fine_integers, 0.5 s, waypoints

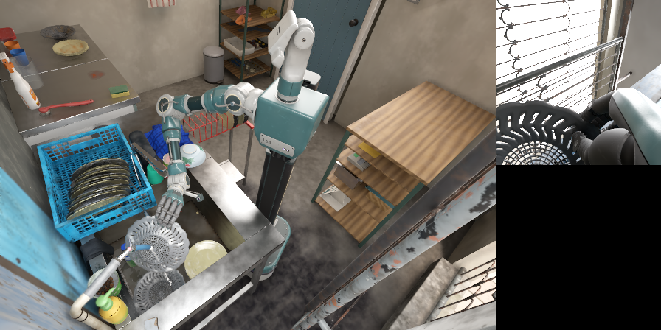R 503 -182 442, 96 21 -20, 8 49 87, 0, tips 17 60 118, 21 71 125, 4 69 124, -13 67 121, -27 69 109. Base. Camera 771 194 1251, -61 -26 -75, -48 87 9
50278,-18214,44225,7995,16969,9275,0,1730,5965,11766,2090,7102,12465,403,6913,12406,-1260,6659,12117,-2718,6937,10889,0,0,0

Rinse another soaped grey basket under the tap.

50419,-18202,44191,8178,16725,9335,0,1730,6866,11266,2063,5897,12164,456,6377,12204,-1260,6759,12117,-2718,7037,10889,15,7,2
